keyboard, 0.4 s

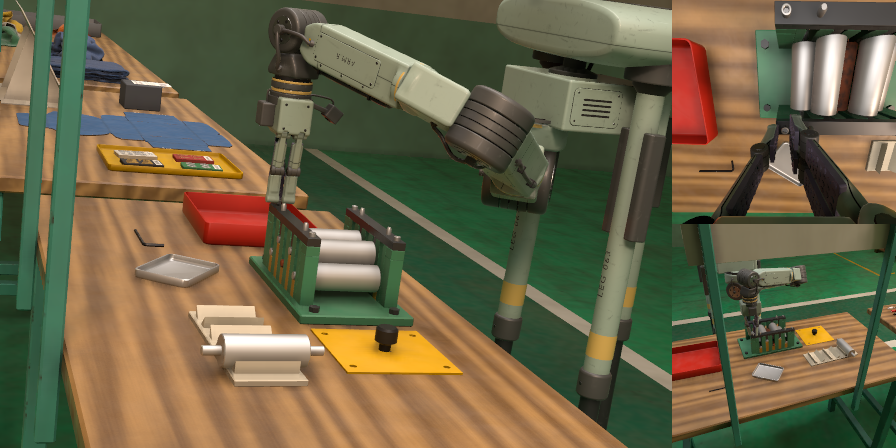R -46 338 1711, 0 100 0, 31 0 -95, 14. Base. Camera 474, 3 22 98, 99 -13 0

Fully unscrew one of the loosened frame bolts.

> f4 e38 l1
